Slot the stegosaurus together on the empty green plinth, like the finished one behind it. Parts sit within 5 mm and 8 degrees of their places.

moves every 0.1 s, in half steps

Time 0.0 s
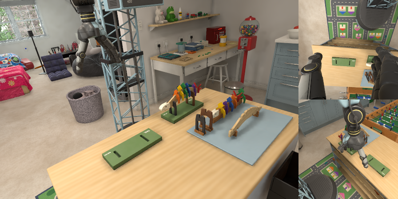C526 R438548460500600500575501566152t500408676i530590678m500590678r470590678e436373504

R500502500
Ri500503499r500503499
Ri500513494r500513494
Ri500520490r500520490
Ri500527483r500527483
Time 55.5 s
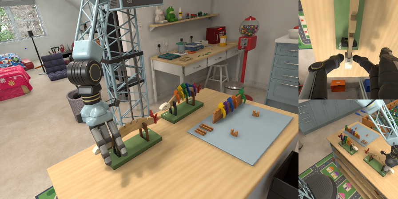C526 R448608389502600493563493423026t500475675i530606671m500524677r470603672e465456471

R502480502t500495501i500514490r500520488
R508456503i500508494r500514490
R515432506i500511491r500507494
R534422517r500505495
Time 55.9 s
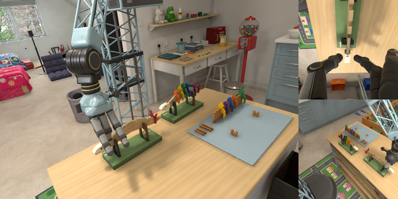C526 R450597390502600492563493423033t500471676i530619662m500527677r470620661e466446471

R556428530i500508493r500505496
R577450541i500504496r500503497
R592478547e565444513
R598498550i500504497r500505496e569462514
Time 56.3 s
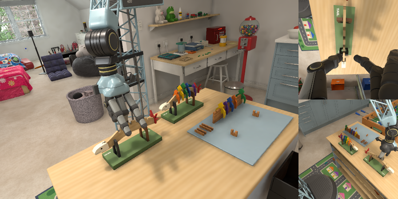C526 R467588399502600492563493423033t500471676i530621660m500527677r470619662e476429474

R598506550502498498500r500505496e569472514
R598508552i500503497e567476515
R598510552502500500500r500503497e564478517
R598510552r500502498e566480519
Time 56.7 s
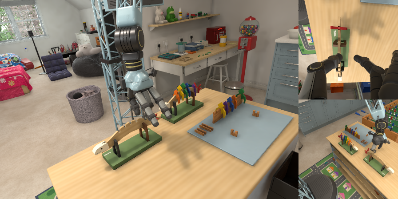C526 R488589410502600493564493423033t500471676i530625657m500527677r470623658e490424477

R598510550e570482522
R598510550e567484524
R600508550e569486526
R598508552502498498500e571490528
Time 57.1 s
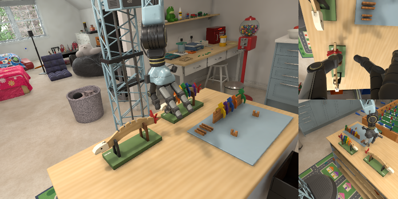C526 R510591421503600493564493423033t500471676i530625657m500527677r470624657e505422481

R598510552e570492530
R598510550e570494532
R598510550e570496534
R598510552
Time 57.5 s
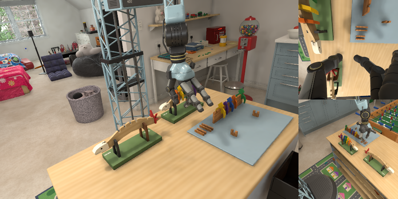C526 R530592432503600494564493424033t500471676i530625657m500527677r470624657e521421488

R598510552
R598508550
R598508550502498500500
R598510550
